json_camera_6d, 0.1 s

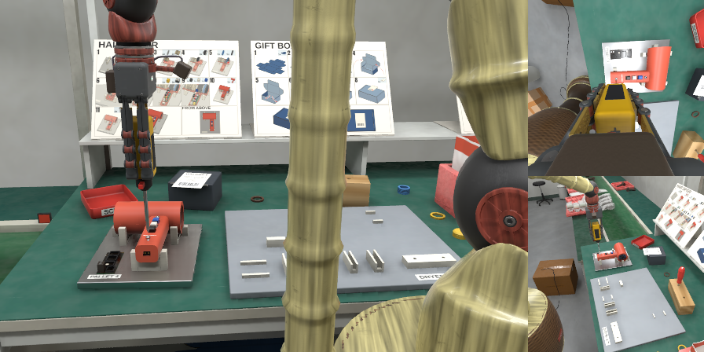R -218 -23 834, -2 95 32, -5 -32 95, 41. Base. Camera 475, 1 -95 -32
{"arm": {"position": [-0.218, -0.023, 0.834], "rotation": [-0.999, 0.001, -0.050, -0.048, -0.318, 0.947], "gripper": 0.041}, "base": [0.000, 0.000, 0.000]}

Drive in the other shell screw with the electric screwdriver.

{"arm": {"position": [-0.219, -0.017, 0.837], "rotation": [-0.999, 0.001, -0.050, -0.048, -0.319, 0.947], "gripper": 0.032}, "base": [0.000, 0.000, 0.000]}
